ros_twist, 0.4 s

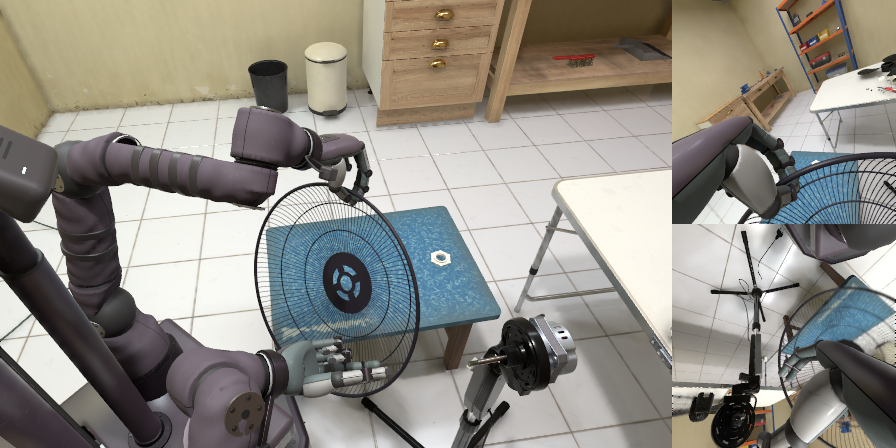R 206 -399 801, 70 -72 0, 36 35 -86, 76, tips 15 -4 140, 24 88 141, 7 88 140, -9 32 70, -22 32 62. L 435 -200 891, 25 -15 -96, -96 5 -26, 0, tips 16 -28 138, 22 -38 139, 6 -38 138, -9 -37 58, -23 -35 52. Camera -80 -558 1406, 57 45 -69, 61 -79 -2

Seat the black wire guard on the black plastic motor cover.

right_twist: {linear: {x: -0.001, y: 0.000, z: 0.000}, angular: {x: 0.00, y: 0.00, z: 0.00}}
right_gripper: {position: 0.077}
right_thumb: {thumb_x: 0.000, thumb_y: 0.000, thumb_z: 0.000}
right_index: {index_x: 0.000, index_y: 0.000, index_z: 0.000}
right_middle: {middle_x: 0.000, middle_y: 0.000, middle_z: 0.000}
right_ring: {ring_x: 0.000, ring_y: 0.000, ring_z: 0.000}
right_little: {little_x: 0.000, little_y: 0.000, little_z: 0.000}
left_twist: {linear: {x: -0.158, y: -0.159, z: 0.073}, angular: {x: -0.01, y: -0.49, z: -0.45}}
left_gripper: {position: 0.000}
left_thumb: {thumb_x: 0.000, thumb_y: 0.000, thumb_z: 0.000}
left_index: {index_x: 0.000, index_y: 0.000, index_z: 0.000}
left_middle: {middle_x: 0.000, middle_y: 0.000, middle_z: 0.000}
left_ring: {ring_x: 0.000, ring_y: 0.000, ring_z: 0.000}
left_little: {little_x: 0.000, little_y: 0.000, little_z: 0.000}
